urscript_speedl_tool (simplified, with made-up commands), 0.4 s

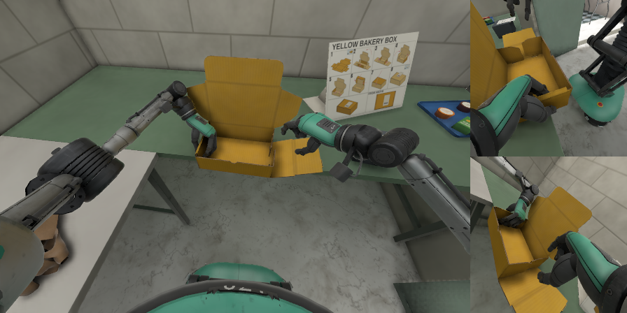R 158 357 334, -23 90 38, -57 -44 69, 33, tips 15 13 124, 15 80 125, 6 43 74, -10 40 66, -21 39 59. L -117 475 382, -12 90 -43, -99 -6 16, 3, tips 16 -34 125, 22 -51 124, 5 -53 124, -13 -53 122, -26 -53 109. Base. Head 4 46. Camera 505, -1 79 62, 100 1 0

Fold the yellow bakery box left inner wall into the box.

right: speedl(in_tool([-0.008, -0.008, -0.012, 0.05, 0.00, 0.01]), a=5)
right: rq_move(166)
right: set_thumb([0.000, 0.000, 0.000])
right: set_index([0.000, 0.000, 0.000])
right: set_middle([0.000, 0.000, 0.000])
right: set_ring([0.000, 0.000, 0.000])
right: set_little([0.000, 0.000, 0.000])
left: speedl(in_tool([0.000, 0.000, 0.000, 0.00, 0.00, 0.00]), a=5)
left: rq_move(255)
left: set_thumb([0.000, 0.000, 0.000])
left: set_index([0.000, 0.000, 0.000])
left: set_middle([0.000, 0.000, 0.000])
left: set_ring([0.000, 0.000, 0.000])
left: set_little([0.000, 0.000, 0.000])
set_base([0.000, 0.000, 0.000])
set_head([0.00, 0.00])
